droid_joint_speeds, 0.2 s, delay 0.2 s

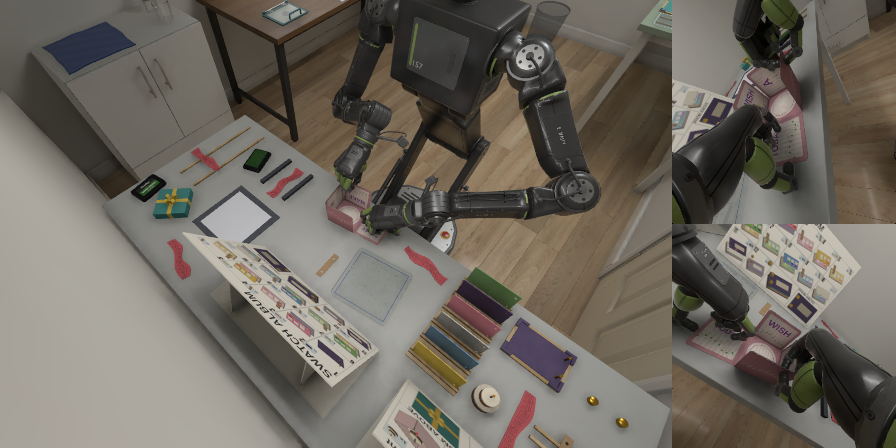R joints 22 9 -51 121 -11 -94 44, 421 1 59, 18 3 -98, 98 10 18, 0, tips 16 34 106, 20 47 106, 6 45 62, -10 43 56, -22 42 51. L joints 46 53 -69 106 75 -39 -21, 438 128 1, 8 -12 -99, -44 89 -14, 33, tips 15 -14 108, 16 -79 109, 6 -44 74, -10 -40 66, -22 -39 60. Torso joints 448. Base. Camera 888 419 838, -38 -39 -84, -69 72 -3

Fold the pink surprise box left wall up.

[0.00, 0.00, 0.00, 0.00, 0.00, 0.00, 0.00, 1.00, 0.000, 0.000, 0.000, 0.000, 0.000, 0.000, 0.000, 0.000, 0.000, 0.000, 0.000, 0.000, 0.000, 0.000, 0.000, 0.08, 0.02, 0.05, 0.10, 0.00, -0.11, 0.11, 0.67, 0.001, 0.000, 0.005, 0.000, 0.000, 0.000, 0.000, 0.000, 0.000, 0.000, 0.000, 0.000, 0.000, 0.000, 0.000, 0.000, 0.000, 0.000, 0.00]
